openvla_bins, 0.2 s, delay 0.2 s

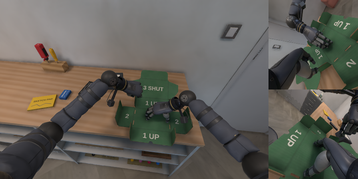R 130 171 688, -3 70 72, -99 -14 9, 96, tips 15 -10 123, 21 104 125, 4 102 126, -13 107 121, -28 104 102. L 9 38 693, 7 30 95, -99 -11 11, 5, tips 15 -32 124, 16 -60 125, 6 -45 64, -10 -41 57, -22 -41 52. Base. Camera 622, 0 -71 -70

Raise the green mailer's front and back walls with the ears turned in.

128 128 128 128 128 128 254 128 128 128 128 128 128 128 129 128 128 128 128 128 128 128 122 154 104 114 126 130 50 128 128 128 128 128 128 128 129 130 128 128 129 129 130 130 128 128 128
